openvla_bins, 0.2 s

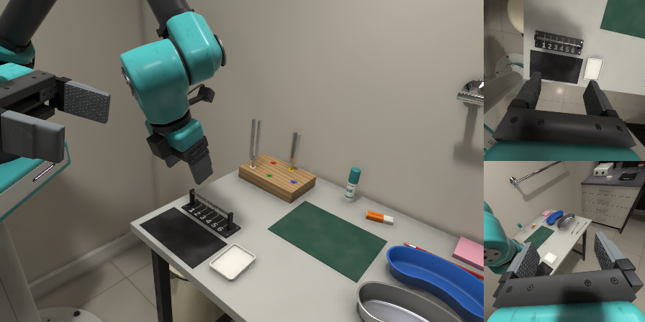R -180 -43 354, 96 28 9, -6 47 -88, 94. L -101 8 609, 16 73 67, 74 36 -57, 73. Camera 480, 6 -88 -47

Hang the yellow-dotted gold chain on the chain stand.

128 128 128 128 128 128 255 127 127 126 128 128 128 255
